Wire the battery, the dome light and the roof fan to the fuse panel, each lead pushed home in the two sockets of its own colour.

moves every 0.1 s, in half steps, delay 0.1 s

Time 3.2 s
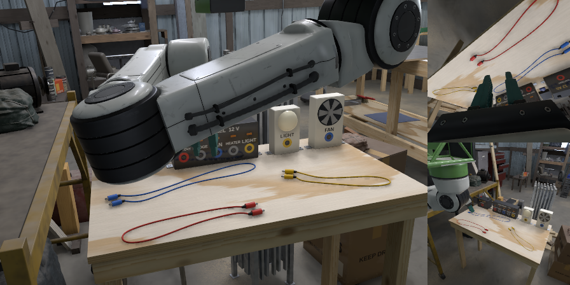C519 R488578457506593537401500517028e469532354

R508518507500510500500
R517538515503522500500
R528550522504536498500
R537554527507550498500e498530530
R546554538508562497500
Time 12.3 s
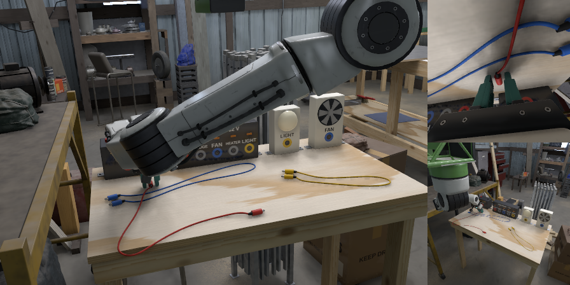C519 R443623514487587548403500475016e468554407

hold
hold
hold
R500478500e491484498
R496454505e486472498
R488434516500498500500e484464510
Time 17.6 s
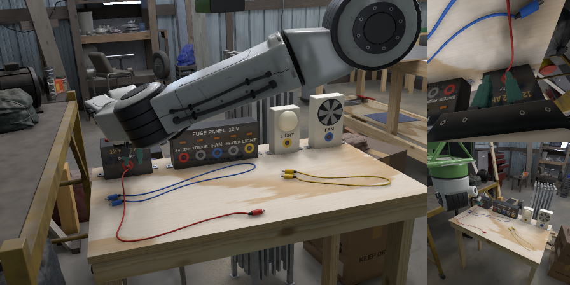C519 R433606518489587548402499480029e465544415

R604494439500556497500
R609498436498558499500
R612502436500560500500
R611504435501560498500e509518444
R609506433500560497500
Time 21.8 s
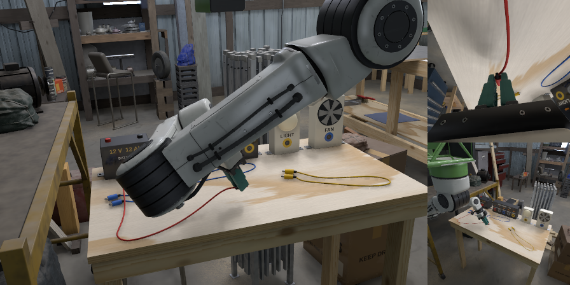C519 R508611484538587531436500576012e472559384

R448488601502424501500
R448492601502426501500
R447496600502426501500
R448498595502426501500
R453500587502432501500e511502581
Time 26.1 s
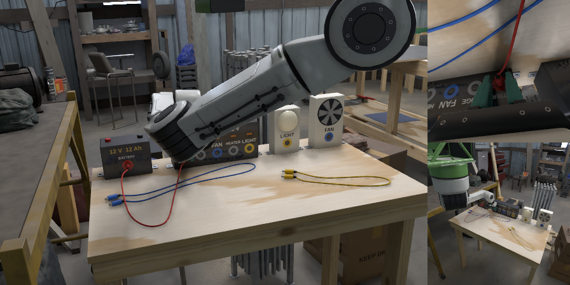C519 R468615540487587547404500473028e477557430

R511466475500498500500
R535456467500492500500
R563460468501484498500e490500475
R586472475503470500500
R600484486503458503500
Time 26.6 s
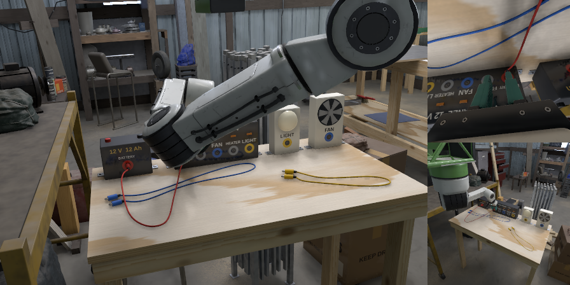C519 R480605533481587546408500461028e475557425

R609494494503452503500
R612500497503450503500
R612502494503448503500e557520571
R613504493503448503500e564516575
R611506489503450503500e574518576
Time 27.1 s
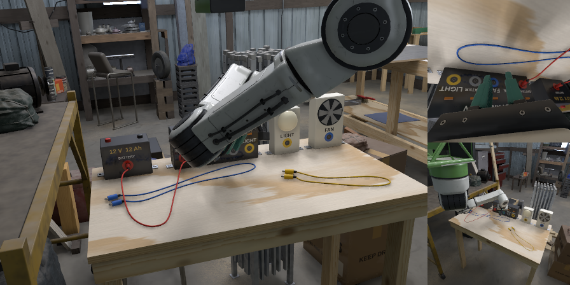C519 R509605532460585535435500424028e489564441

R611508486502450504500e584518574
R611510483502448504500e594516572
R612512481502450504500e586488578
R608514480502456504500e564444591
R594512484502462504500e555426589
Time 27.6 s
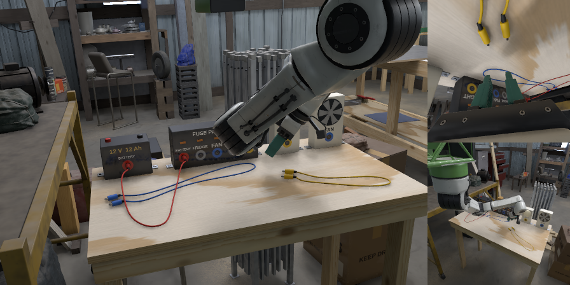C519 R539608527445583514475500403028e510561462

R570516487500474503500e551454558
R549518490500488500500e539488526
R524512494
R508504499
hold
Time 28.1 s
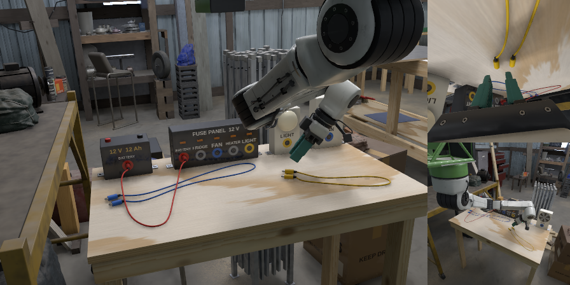C519 R551612525443582508487500401028e518556470

R500500500500500500500
R497504500
R493528502500510500500e490494499
R489550504500520500500e484496497
R490550502500516500500e490506494
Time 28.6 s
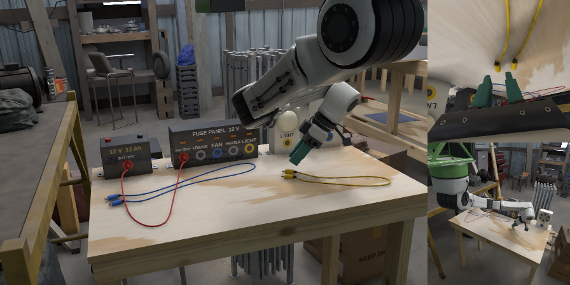C519 R550616526443582510482500402028e518556470

R497538500e501512493
R500520500
hold
hold
R500498500500500500472
hold
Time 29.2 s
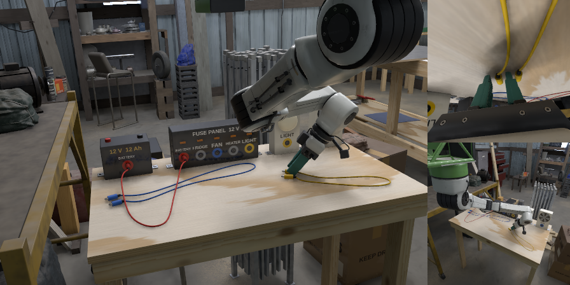C519 R549623526444582513477500403028e517557469

hold
hold
hold
hold
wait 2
R503478503500502500500
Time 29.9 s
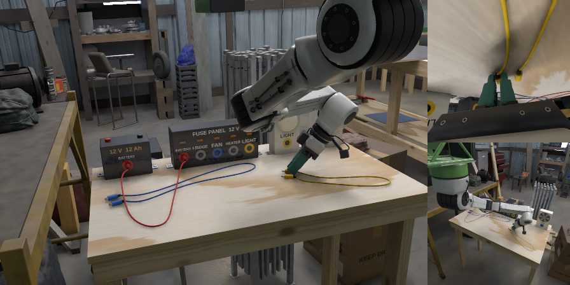C519 R549623526444582513477500403012e517557469

R505458510500508500500
R510452522500524500500
R518458534500542500500
R527464551500558500500e484460515
R537470564500568500500e485456517
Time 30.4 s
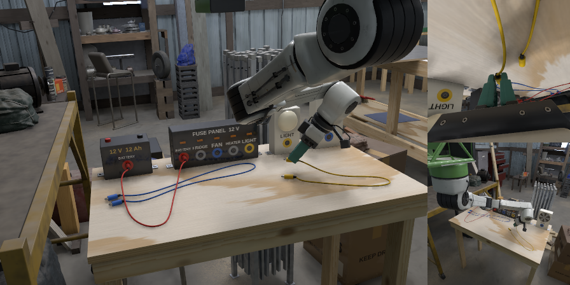C519 R551614530447582523460500408012e514552471

R544476571500574500500e487462512
R549484572501574498500e488470508
R544492568501570498500e490478505
R539498561500562500500e493484502
R530502553501546498500e502492504
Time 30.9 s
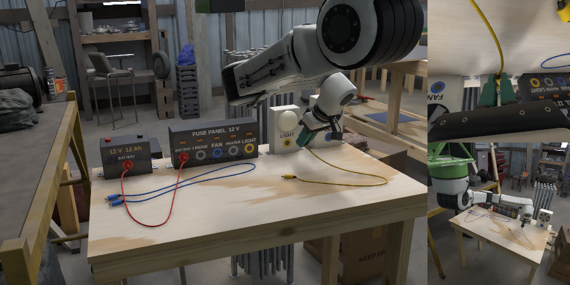C519 R562609549471582550413500451012e511543474

R521506543501528498500e506496505
R510506525501514498500
hold
R500500500500500500500
hold
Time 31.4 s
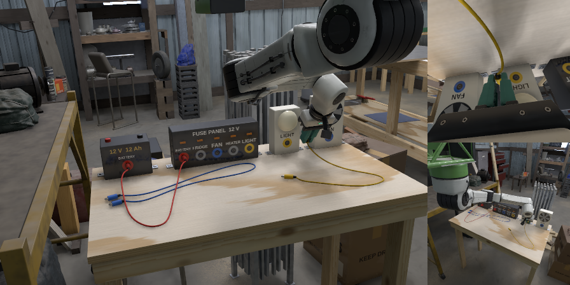C519 R567609558485581556403500474012e512541475

R496500499
R477508496
R459516496498502499500
R451522502498504499500
R454524510497504500500
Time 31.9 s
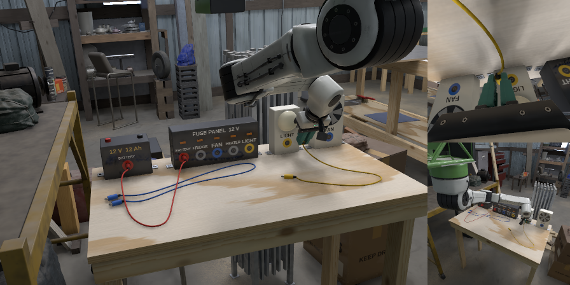C519 R563611557485582556403500474012e509543473

R470516516
R484504521
R493500520e509492508
R497498519
R497496519503500500500
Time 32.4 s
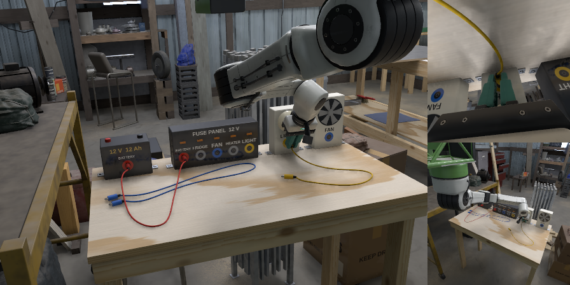C519 R555615562486582555403500476013e508543472

R494494522
R493494526507502501500
R492492530
R491492529509500502500
R494494522
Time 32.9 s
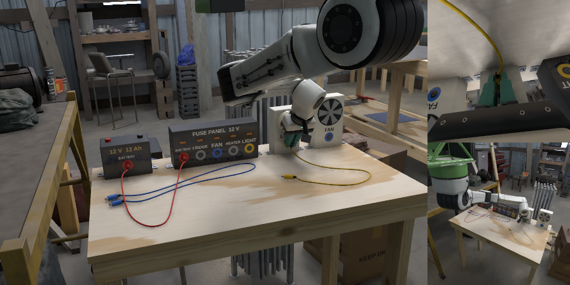C519 R555615564486583554403500476013e510543473

hold
hold
R493494526
R492494530510502501500
R492494530
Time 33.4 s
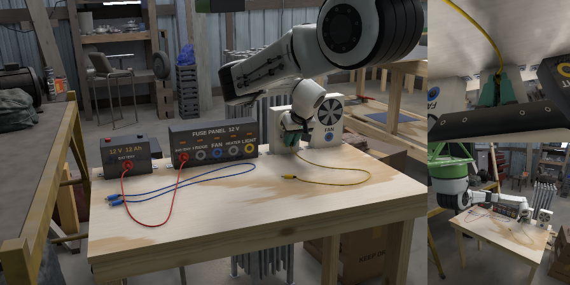C519 R555614565486583555403499476013e510543473

hold
hold
R495496514507502501500
R496498507503502500500
R499500502
R501500498
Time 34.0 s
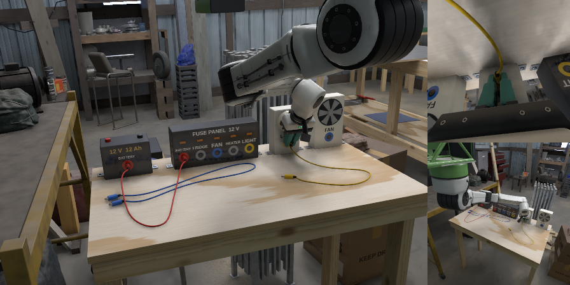C519 R555614565486582555403500476013e509543473

R501500498500500500500
hold
hold
R500500497500500500516
hold
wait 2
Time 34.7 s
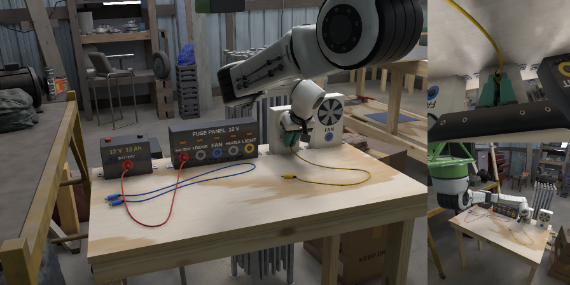C519 R555614565486582556403500476016e509543473

R500500500
hold
hold
hold
R503480484e487486499
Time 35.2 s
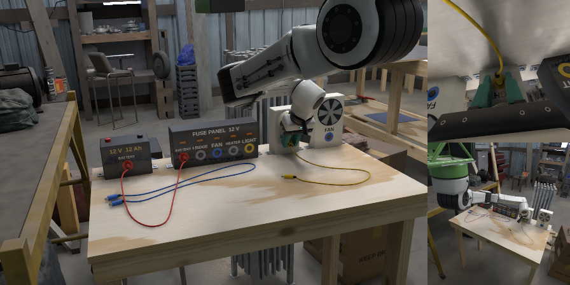C519 R555615565486582555403500476029e509544473

R505462470500502500500
R503458463500512500500
R502466459498528499500
R494474455500548500500e429480459
R488484453500564500500e422478450
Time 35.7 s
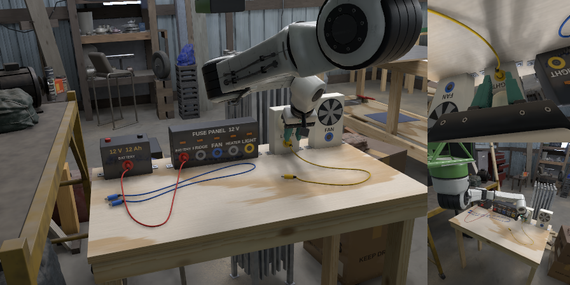C519 R555606555498582557400500496029e497538467

R483494450500574500500e423482443
R478498449498576499500e430476444
R478500452498570499500e446478452
R480502456500564500500e460496457
R483504456501562498500
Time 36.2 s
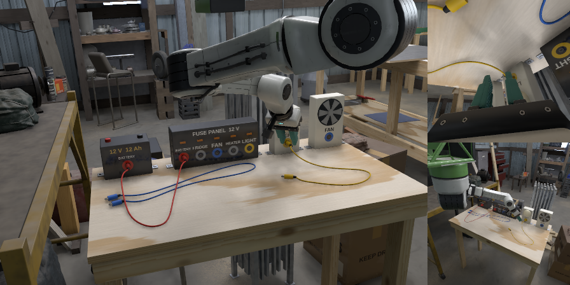C519 R550605541532583546418500557029e481534453

R481506454501562498500
R483508450500564500500
R482508444500570500500
R481508440500576500500
R481512440500574500500e505520494
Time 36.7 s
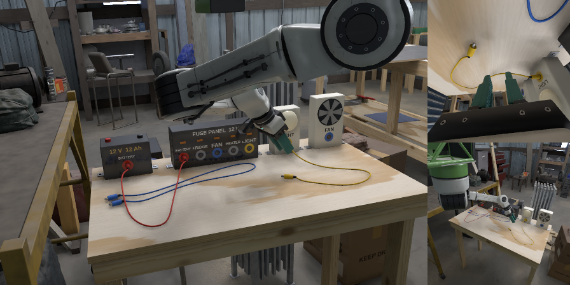C519 R545607527554582519467500594029e477544443

R482514444500568500500e506506505
R483518453500552500500e505504504
R485522463500534500500e503508497
R490516478500516500500e501506496
R497506492
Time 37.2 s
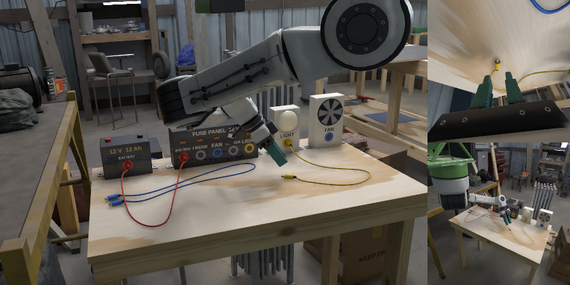C519 R541612516557582496507500600029e478546443

hold
hold
R506500502500486500500
R513500503500470500500
R513498506500452500500
R509498508500438500500e475496462
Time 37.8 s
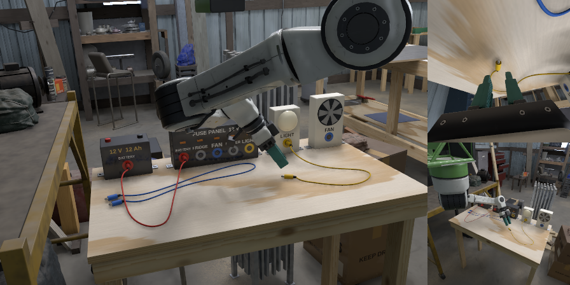C519 R543612517557582505492500600029e476547439

R506498508500432500500e472486462
R506500508500430500500e476476476
R508500507500432500500e483480485
R506498505500438500500e491488492
R503498505500440500500e498500496
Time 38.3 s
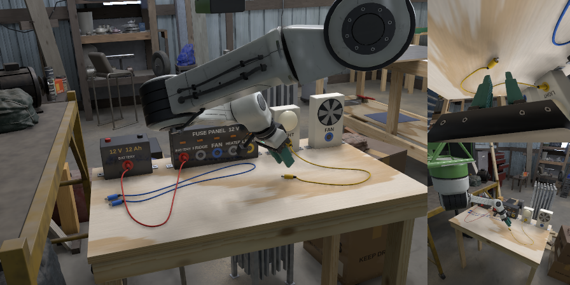C519 R544612518545582534440500580029e471543433

R502500504500438500500
R502500504500436500500
R502500504500432500500
R502498504500428500500
R500498503500426500500
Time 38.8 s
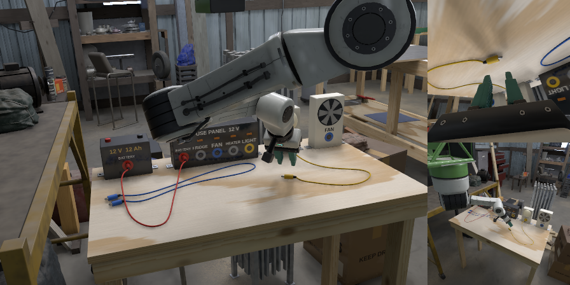C519 R545612520516582555404500528029e476555432

R500500500500424500500e557562523
R500500497499424502500
R501500496499424502500
R501502493499424502500e574544543
R502502491499426502500
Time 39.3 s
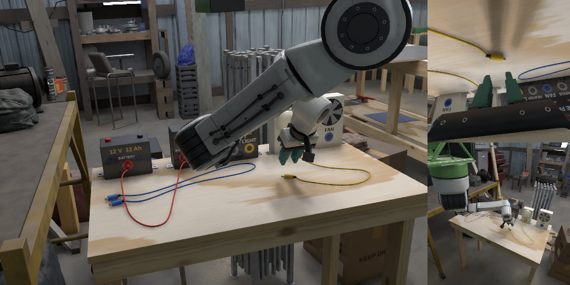C519 R545611520481582554406501466029e490567438

R505502491499426502500
R506502490499426502500e577522543
R508502488499438502500e549490554
R506500490500448500500e512436577
R504498493502454501500e499408587
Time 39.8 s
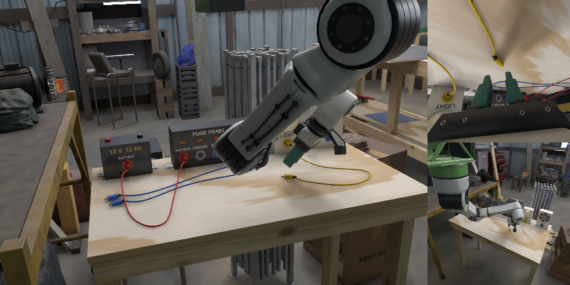C519 R547612517451582528450500413029e507568455

R507498495502460501500e508418573
R510498495500468500500e516448549
R505498497498482499500e511474523
hold
hold
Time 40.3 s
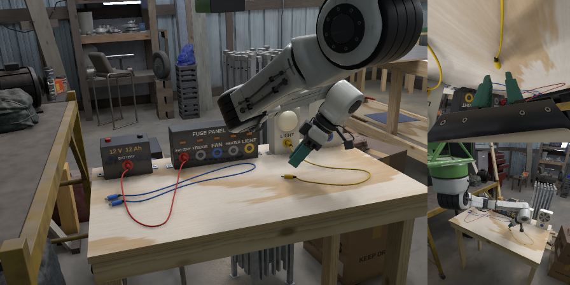C519 R548612516444582514476500403029e509556466

R500504500500500500500
R494528500500498500500e499494504
R487554502e499486510
R487552502502498501500e502486510
R494536500e505496504
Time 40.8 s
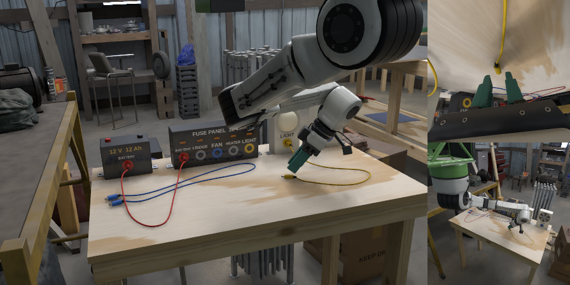C519 R546619516444582513477500403029e510554467

R500518500
hold
hold
R501498498498500499472
hold
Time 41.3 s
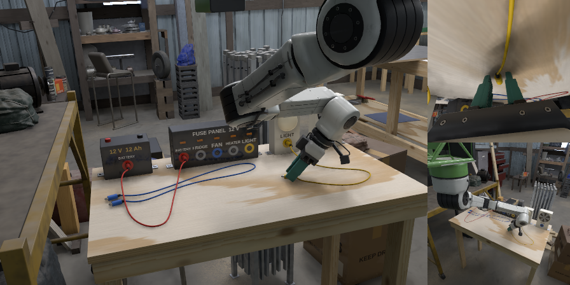C519 R546623516444581513478500403029e510554467

R500500500500500500500
hold
hold
hold
hold
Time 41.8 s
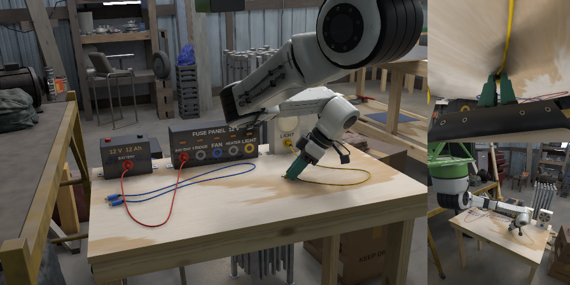C519 R546623516444582513478500403012e510554467

hold
R497478503500504500500e492476512
R495458509500510500500e486452519
R493452520500524500500e474444514
R491458529500540500500
R484464545498556499500
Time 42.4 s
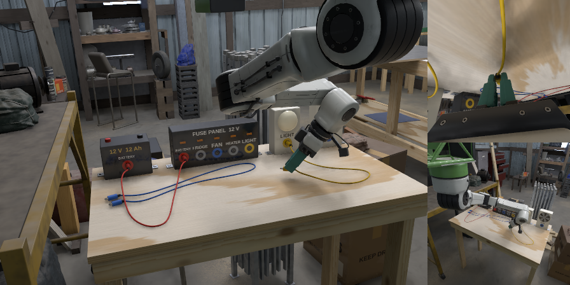C519 R545615519446582520465500406012e505544470

R478468558498568499500
R476476567500574500500
R475482568500574500500
R476492564498570499500
R480498559500562497500
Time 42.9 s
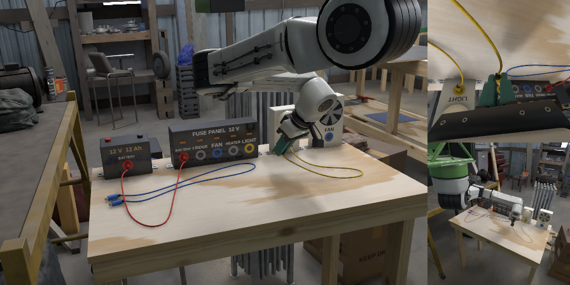C519 R540609534465582546420499440012e493534465

R483502549501546498500e475482483
R485506538500530500500e490488494
R491504522500514500500e497492500
Re498500499
hold
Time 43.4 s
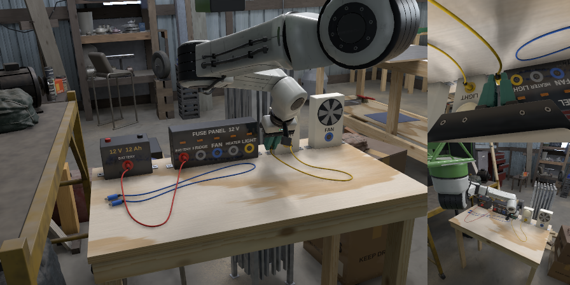C519 R536609546485582555403500474012e487530462

hold
R477508499500500500500
R453516499500502500500
R442524508
R449524519500502500500e489504488
